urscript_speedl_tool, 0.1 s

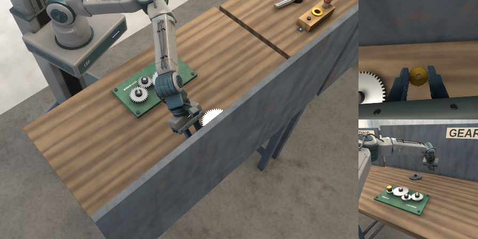R 66 1040 554, 43 80 -43, -72 1 -70, 29. Camera 1132, 0 85 52, 100 0 0

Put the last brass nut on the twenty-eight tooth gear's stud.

speedl(in_tool([-0.179, -0.004, -0.139, 0.09, -0.02, -0.08]), a=5)
rq_move(211)
